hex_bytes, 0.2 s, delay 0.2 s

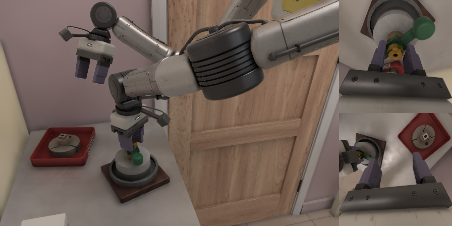R -231 327 765, -25 88 -39, -83 1 55, 62. L -106 474 649, 0 100 0, -54 0 -84, 36. Base. Camera 611, 0 51 86, 100 0 0

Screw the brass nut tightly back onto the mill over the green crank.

80080080080080080055E7FF8008088017FD3539CB800800800
